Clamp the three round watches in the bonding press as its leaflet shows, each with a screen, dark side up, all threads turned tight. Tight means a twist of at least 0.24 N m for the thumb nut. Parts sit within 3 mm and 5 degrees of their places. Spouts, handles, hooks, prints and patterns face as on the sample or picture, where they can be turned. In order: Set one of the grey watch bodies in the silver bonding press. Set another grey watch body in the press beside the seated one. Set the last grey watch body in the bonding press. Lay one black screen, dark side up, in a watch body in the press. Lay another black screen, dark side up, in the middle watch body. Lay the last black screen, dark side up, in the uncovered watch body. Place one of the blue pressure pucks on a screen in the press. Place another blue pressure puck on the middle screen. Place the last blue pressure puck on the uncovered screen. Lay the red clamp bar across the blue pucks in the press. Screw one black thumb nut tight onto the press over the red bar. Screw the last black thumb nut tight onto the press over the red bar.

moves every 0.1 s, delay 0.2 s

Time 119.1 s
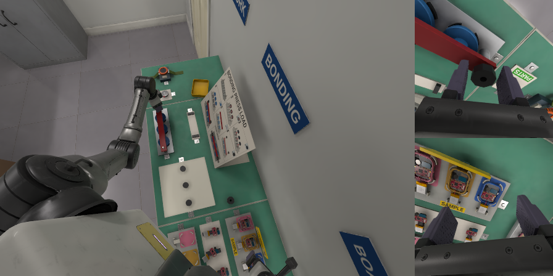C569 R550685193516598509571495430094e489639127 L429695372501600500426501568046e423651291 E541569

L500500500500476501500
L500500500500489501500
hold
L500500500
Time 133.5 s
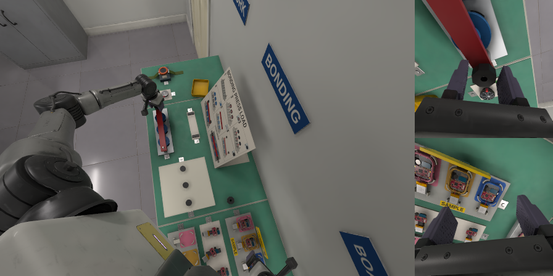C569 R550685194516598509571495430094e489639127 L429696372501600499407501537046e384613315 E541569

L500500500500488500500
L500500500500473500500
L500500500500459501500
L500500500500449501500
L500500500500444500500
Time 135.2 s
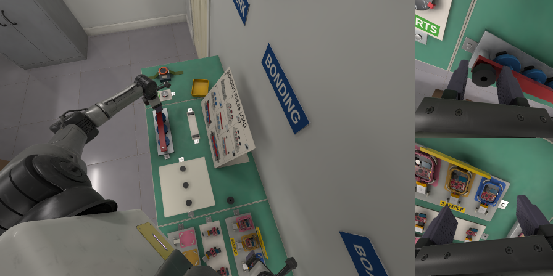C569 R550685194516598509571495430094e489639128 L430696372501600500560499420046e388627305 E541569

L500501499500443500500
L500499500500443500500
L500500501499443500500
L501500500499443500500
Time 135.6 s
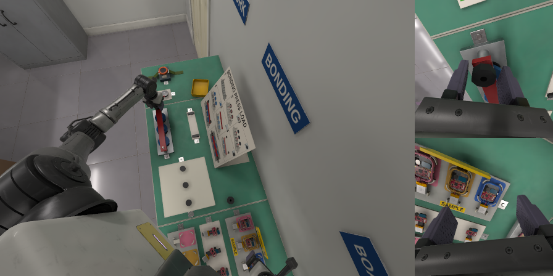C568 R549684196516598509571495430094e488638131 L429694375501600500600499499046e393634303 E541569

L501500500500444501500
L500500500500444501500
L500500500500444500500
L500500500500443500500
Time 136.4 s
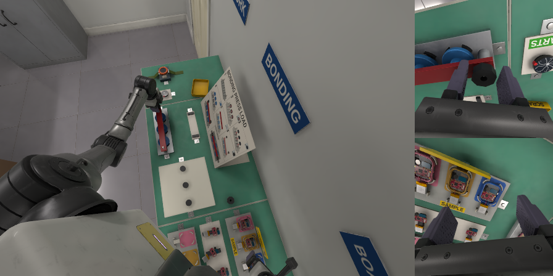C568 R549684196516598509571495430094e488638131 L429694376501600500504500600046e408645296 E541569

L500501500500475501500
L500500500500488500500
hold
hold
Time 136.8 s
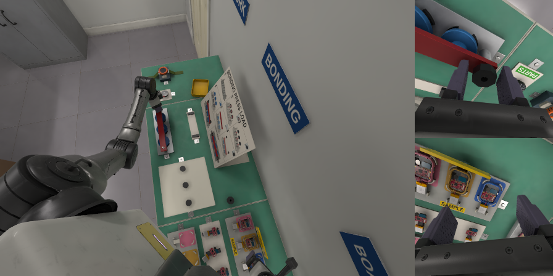C568 R549684196516598509571495430094e488638131 L429695375501600500446501584044e418649295 E541569

hold
hold
L500500500500501500493
L500500500500501500504
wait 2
L500500500500513500500
L500500500500527500500e483494503
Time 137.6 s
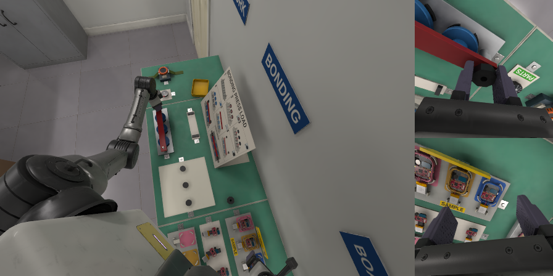C568 R549684196516598509571495430094e488638131 L429694376501600500444501583032e418649295 E541569

L500500500500500500500
hold
hold
hold
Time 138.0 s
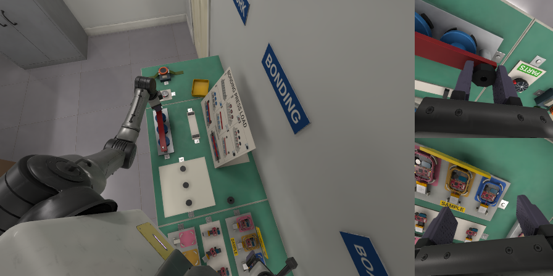C569 R550685194516598509571495430094e489639127 L429696372501600500450501587033e418649291 E541569

hold
L500500500500498500492
L500500500500503500500
L500500500500509500500
L500500500500512500500
L500500500500512500500
L500500500500509500500
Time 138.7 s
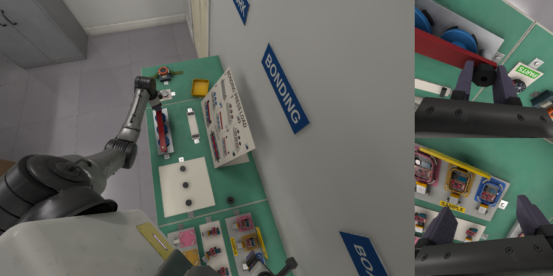C569 R550685194516598509571495430094e489639127 L429696372501600500452500588032e417649291 E541569

hold
hold
L500500500500504500514
hold
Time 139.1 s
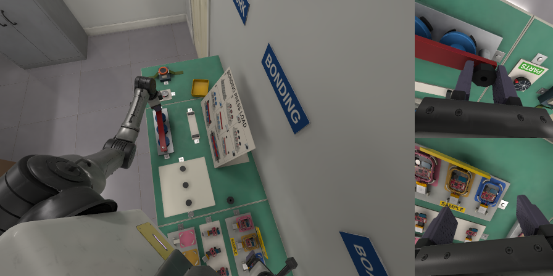C569 R550685194516598509571495430094e489639127 L429696372501600500460500591032e416649292 E541569

hold
hold
hold
hold
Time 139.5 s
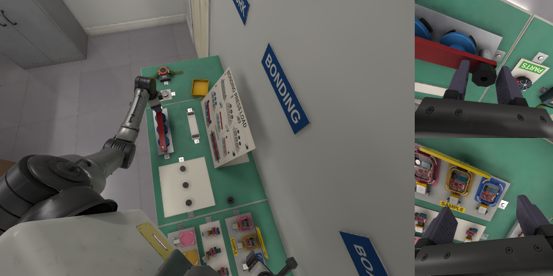C569 R550685194516598509571495430094e489639127 L429696372501600500462500593046e416649292 E541569

hold
hold
L500490500
L501479498500501500500
L507469491500508500500
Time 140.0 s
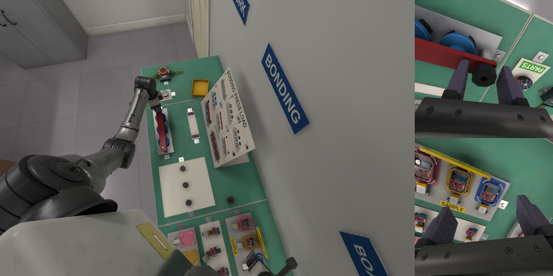C569 R550685193516598509571495430094e489639127 L429695372501600500463501593046e415649292 E541569

L515467481500516500500
L526480468500526500500
L534496458500534500500
L538506452499538500500
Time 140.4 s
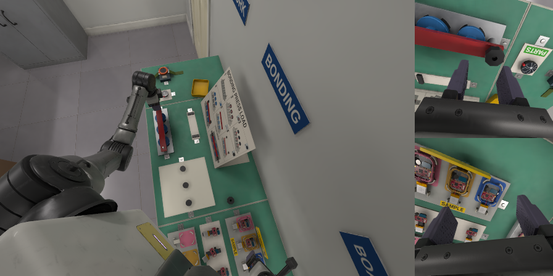C569 R550685194516598509571495430094e489639127 L434683367501600500478500597046e413649290 E541569

L538508452499539500500
L537508453500539500500e486502481
L538508453500540499500e486501486
L538508453499540499500e490500489
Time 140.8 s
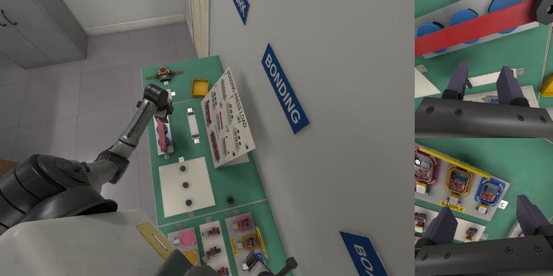C569 R550685194516598509571495430094e489639128 L449685348500600500531500595046e409652279 E541569

L538508453499539500500e494500493
L538507453500538500500e496499496
L538508453500539499500
L538508453499539499500
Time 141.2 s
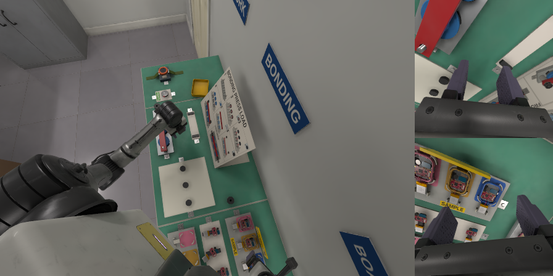C569 R550685194516598509571495430094e489639128 L465688329500600500577500564046e405652275 E541569

L538508453499539500500
L538507453500539500500
L538507453500539499500
L538507453500539499500
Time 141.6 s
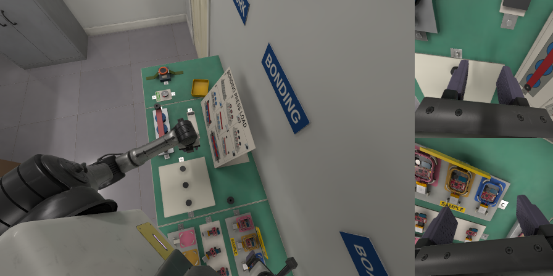C569 R550685194516598509571495430094e489639127 L482691307500600500600501506046e407653275 E541569

L538507454500538500500
L537507454500538500500
L537507453499538500500
L537507453499538500500
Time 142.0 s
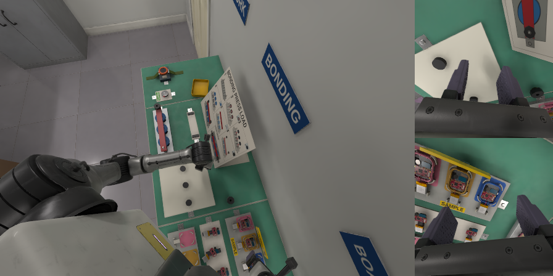C569 R550685194516598509571495430094e489639128 L498694287500600500588500452046e417655278 E541569

L538507454500538500500
L538507454500539500500
L537506454499538500500e543500502
L535506456499536499500e543499500
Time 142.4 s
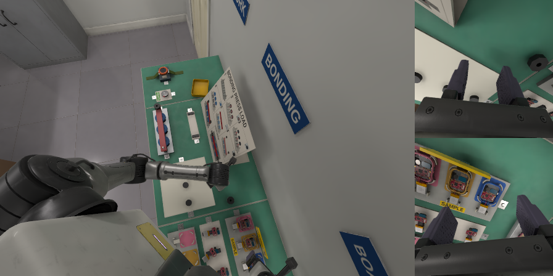C569 R550685194516598509571495430094e489639127 L512697270500600500554501416046e429656278 E541569

L531506461500532499500
L520509474500522500500
L511512487499511500500
L503509496
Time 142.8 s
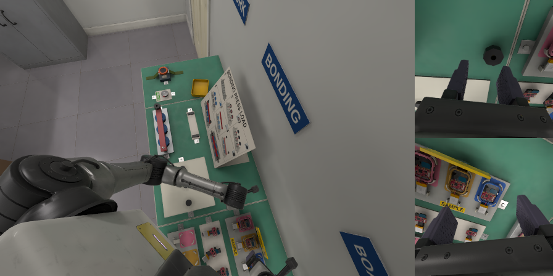C568 R549684196516598509571495430094e488638131 L525698256500600501507501400046e445655281 E541569

hold
L500500500
hold
hold
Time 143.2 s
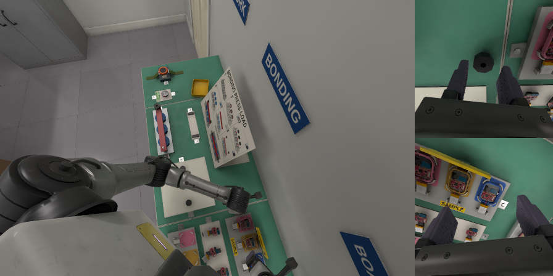C568 R549684196516598509571495430094e488638131 L526701254500600500502500400046e449654280 E541569

hold
L500505500500501500500
L499511500500502500500
L499514500
L500513500
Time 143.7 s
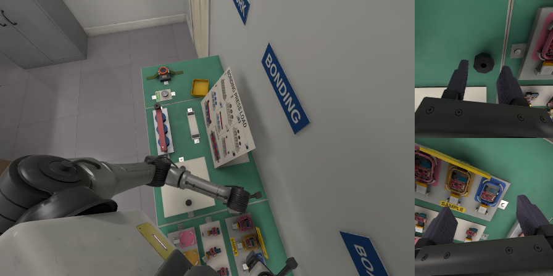C568 R549684196516598509571495430094e488638131 L526702254500600500502500400046e449654280 E541569

L500511500
L500509500
L500506500
hold
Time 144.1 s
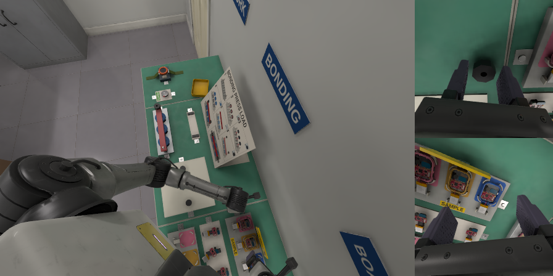C568 R549684196516598509571495430094e488638131 L526708254500600500500500400046e449655279 E541569

hold
L500500500501500500483
hold
hold
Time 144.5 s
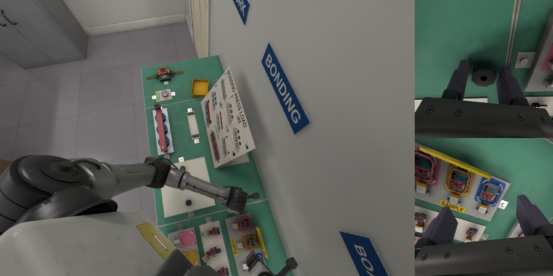C568 R549684196516598509571495430094e488638131 L526709254500600500500500400046e449655279 E541569

hold
hold
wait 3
L499490501
L496480504499498500500
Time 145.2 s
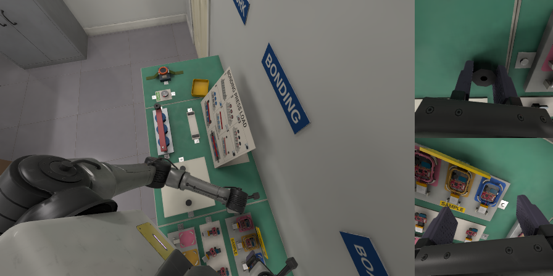C568 R549684196516598509571495430094e488638131 L526709254500600501500501400033e449655279 E541569

L482478514500491500500
L466482525500484500500
L453486533500479500500
L449489538500476501500
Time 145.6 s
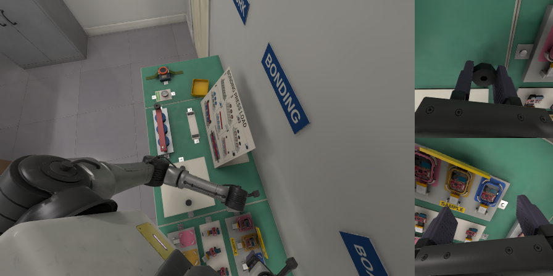C568 R549684196516598509571495430094e488638131 L522702258500600500508500400033e440655282 E541569

L449491539500475501500e444491513
L449491538500475501500e445488512
L449491538500476500500e445485510
L449491538500476500500e446482508
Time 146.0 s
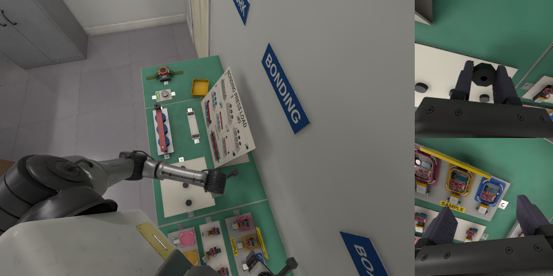C568 R549684196516598509571495430094e488638131 L504697271500600500537500407033e423653286 E541569

L449491538500476501500
L449490538500475501500
L449490538500475500500
L449491538501475500500
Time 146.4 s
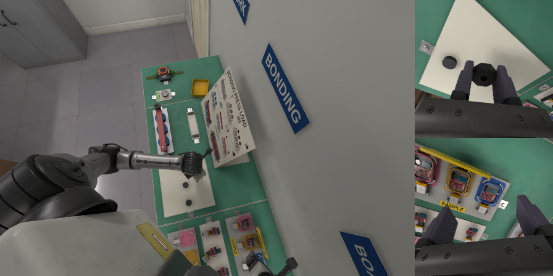C568 R549684196516598509571495430094e488638131 L479693289499600499570500429033e395643290 E541569

L449491537501476501500
L450491537500476501500
L453491536500477500500
L458493532500480500500
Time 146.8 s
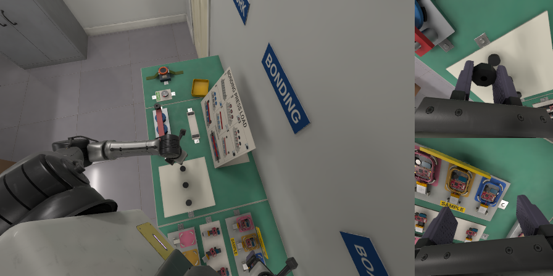C568 R549684196516598509571495430094e488638131 L461689303499600500589500455033e381633291 E541569

L472500521500486500500
L485507511500493500500
L495508503
hold
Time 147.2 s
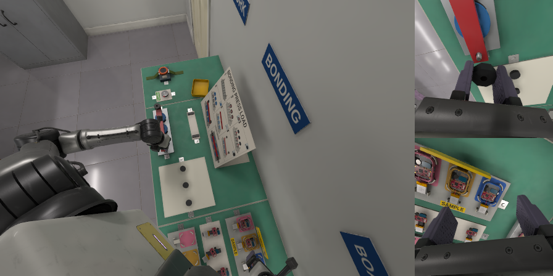C568 R549684196516598509571495430094e488638131 L443687316500600499599500483033e368620292 E541569

hold
hold
hold
L501502500
L501504500501499500500
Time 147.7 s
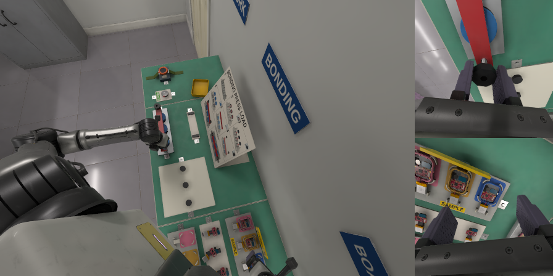C568 R549684196516598509571495430094e488638131 L442689316500600499599500483033e368620292 E541569

L501506500
L500506500
L500505500
L500505500
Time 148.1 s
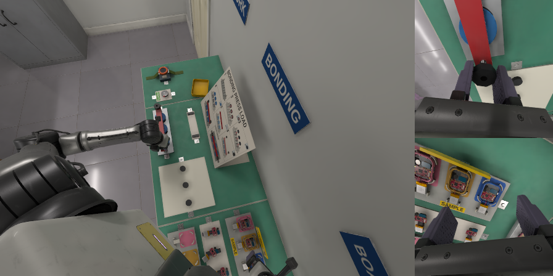C568 R549684196516598509571495430094e488638131 L443691316500600500599500484033e369621291 E541569

L500505500
L500505500
hold
hold
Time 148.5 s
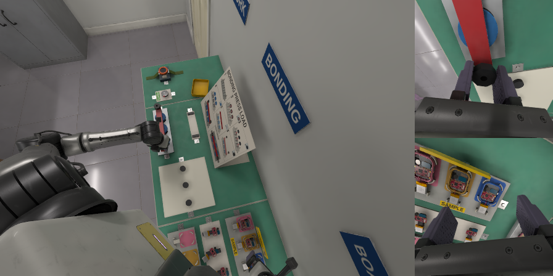C568 R549684196516598509571495430094e488638131 L442693316500600500599500484033e369622290 E541569

L500502500500512500504
L500502500500526500500
L500502500500540500500
L501502500500549500500
L501502500499554500500
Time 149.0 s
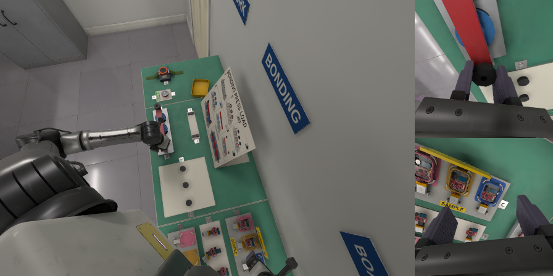C568 R549684196516598509571495430094e488638131 L442693316500600500595500468033e369620293 E541569

L501502500499556500500
L501502500500556500500
L501502500499555500500
L501502500499555500500
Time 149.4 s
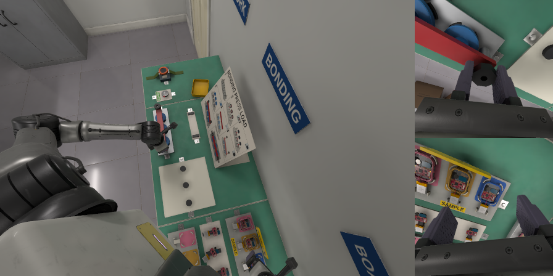C568 R549684196516598509571495430094e488638131 L442693316500600500539500408032e370611305 E541569

L501502499500555500500
L501502499500555500500
L501502499499556500500
L501502499499556500500
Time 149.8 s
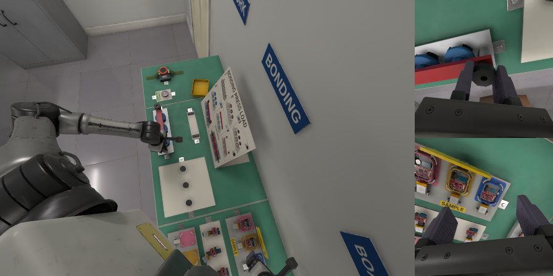C568 R549684196516598509571495430094e488638131 L442693316500600500472500404032e371607310 E541569

L501502499500555501500
L501502499500555501500
L500502499499555501500
L500502499499555501500
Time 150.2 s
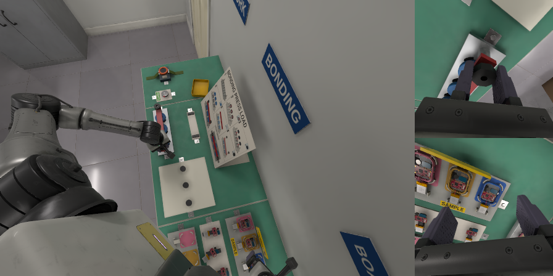C568 R549684196516598509571495430094e488638131 L442693316500600500412500452032e373604314 E541569

L500502499500556501500
L500502499500556501500
L500501499500555501500
L500501499500555501500
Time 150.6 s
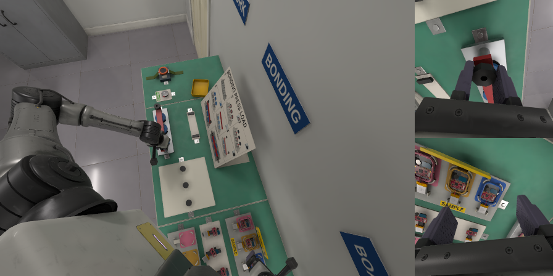C568 R549684196516598509571495430094e488638131 L443693316500600500404500529032e374601317 E541569

L500501499500553501514
L500501499500540501500
L500501499500524501500
L500501499500511501500
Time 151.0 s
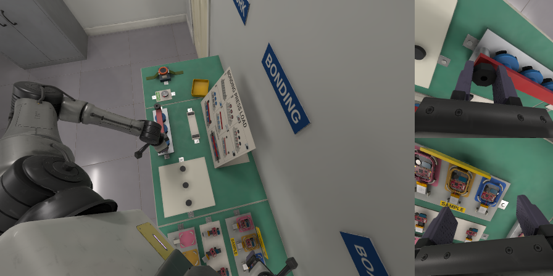C568 R549684196516598509571495430094e488638131 L443693316500600500452500588032e376599320 E541569

L500500500500504500500
hold
hold
hold
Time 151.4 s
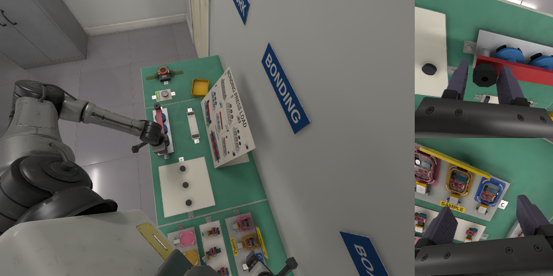C568 R549684196516598509571495430094e488638131 L443693316500600500473500596046e376599320 E541569

hold
L500500500500488500500
L500501500500474500500
L500501500500459500500
L500500500500450500500
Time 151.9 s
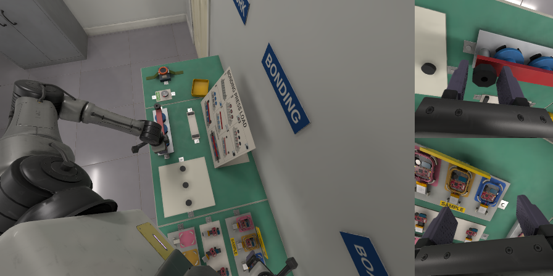C568 R549684196516598509571495430094e488638131 L442693316500600500463500593046e376599320 E541569

L500500500500445500500
L500500500500445500500
L500500500500444501500
L500500500500444501500
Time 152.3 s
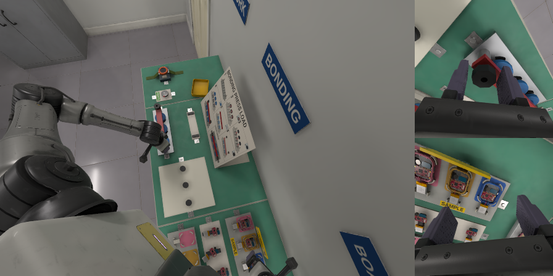C568 R549684196516598509571495430094e488638131 L442693316500600500416500554046e375601318 E541569

L500500500501444500500e495508490
L500500500501445500500
L500500500500445500500
L500500501500445500500
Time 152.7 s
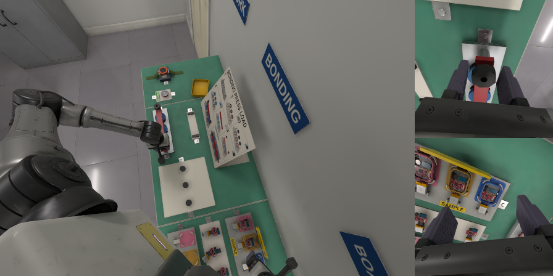C568 R549684196516598509571495430094e488638131 L443693316500600500403500477046e374603315 E541569

L500500500500444500500
L500500499500444500500
L500500500500445500500
L500500500500445500500
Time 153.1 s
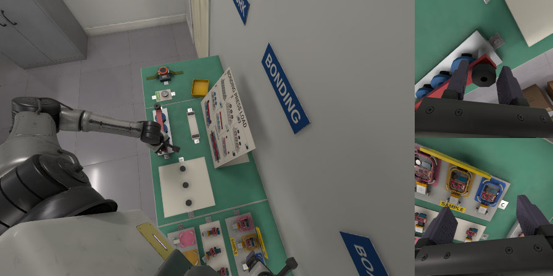C568 R549684196516598509571495430094e488638131 L442693316500600500449500414046e372606311 E541569

L500500500500445501500
L500500500501444501500e496516481
L500501500501444500500
L500501499500445500500
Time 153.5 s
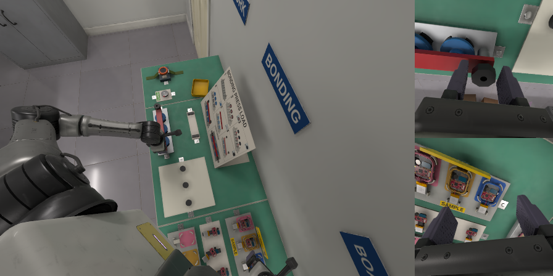C568 R549684196516598509571495430094e488638131 L442693316500600499526499404046e370610306 E541569

L500500500500445500500
L501500501501444500500
L500500500501444500500
L500500499500445500500
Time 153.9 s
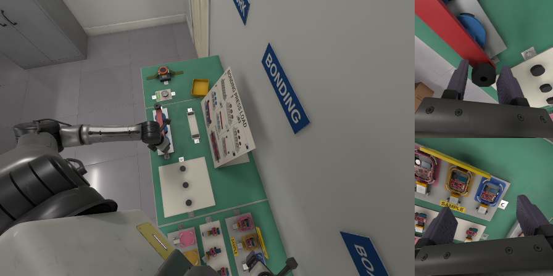C568 R549684196516598509571495430094e488638131 L442693316500600499588500452046e369617297 E541569

L500500500500445500500
L500500500500445500500
L500501500500445500500
L500501500501445501500
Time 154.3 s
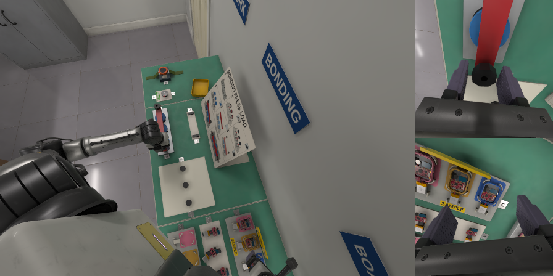C568 R549684196516598509571495430094e488638131 L442693316500600499592500540046e372630280 E541569

L501500500501445501500
L501500500501444500500
L500500500500445500500
L500500500500447500481e533521467
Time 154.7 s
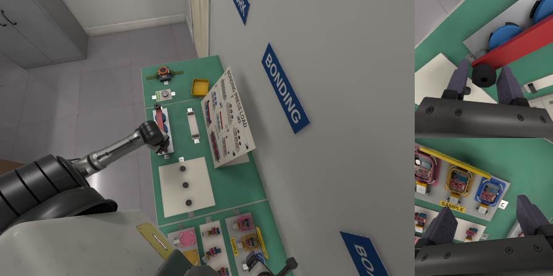C568 R549684196516598509571495430094e488638131 L442693316500600500535500594046e381642263 E541569

L501500500500460501500
L500500500501476501500
L500500500501489500500
L500500500
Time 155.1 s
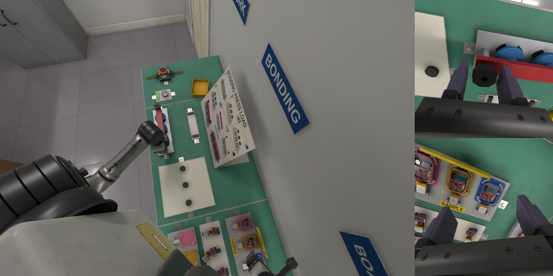C568 R549684196516598509571495430094e488638131 L443693316500600499474501597046e391648253 E541569

L500500500500500500500
hold
hold
L500500499499501500493
